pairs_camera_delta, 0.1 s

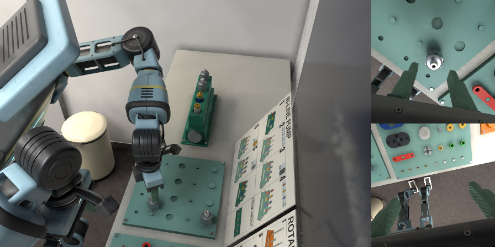R -192 199 669, 1 73 69, -17 68 -71, 110. L -99 198 1092, 0 71 70, 34 66 -67, 48. Base. Camera 982, -1 -72 -69

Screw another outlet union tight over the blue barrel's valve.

R: position x=+0 y=+0 z=+0 | L: position x=+1 y=+12 z=+11 rotation rx=-0.5 ry=+0.5 rz=-0.5 | base forward=+0 left=+0 turn_left=+0.0
